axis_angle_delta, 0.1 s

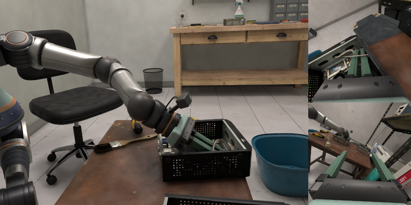R 393 21 222, 44 89 -7, 84 -39 38, 80. L 571 653 39, 51 69 -52, 71 -67 -19, 7. Camera 1021 307 358, -89 35 -31, 38 92 -5

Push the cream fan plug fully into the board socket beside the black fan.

right position: 0.0 0.0 0.0
left position: 0.0 0.1 -0.4; rotation: -0.63 -0.29 0.72 4.8; gripper: 0.0
